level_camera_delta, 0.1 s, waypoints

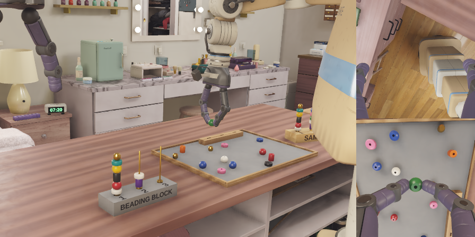R 104 290 1130, -5 100 -3, -60 -1 80, 14, tips 0 -16 145, 0 15 146. L -191 103 508, 0 100 0, 36 0 93, 126, tips 0 75 146, 0 -74 147. Base. Camera 410, 1 25 97, 100 -4 0

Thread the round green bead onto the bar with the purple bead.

R457487436499475499486t500504498i500493497 L501500500500500500500 B500499500
